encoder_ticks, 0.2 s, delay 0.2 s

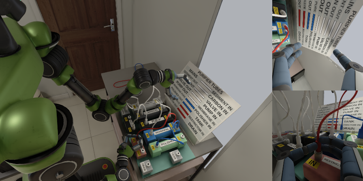R joints -7 -31 107 101 -63 -27, 399 -35 932, 87 47 14, 46 -88 9, 3, tips 0 -9 124, 12 11 131, -12 12 132. L joints -28 23 122 -24 -62 -151, 647 -18 1199, 69 -25 -67, 71 13 69, 86, tips 0 52 146, 12 -51 147, -12 -51 147. Torso joints 628. Base. Camera 199 -462 1757, 28 66 -70, 92 -39 1
1972,1691,3262,3198,1327,1740,3,0,-9,124,12,11,131,-12,12,132,1731,2314,3435,1771,1340,333,86,0,52,146,12,-51,147,-12,-51,147,628,0,0,2048

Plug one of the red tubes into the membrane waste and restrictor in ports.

1974,1689,3257,3195,1325,1739,0,0,5,114,12,-5,119,-12,-6,119,1731,2317,3434,1772,1338,332,86,0,52,146,12,-51,147,-12,-51,147,626,0,0,2048
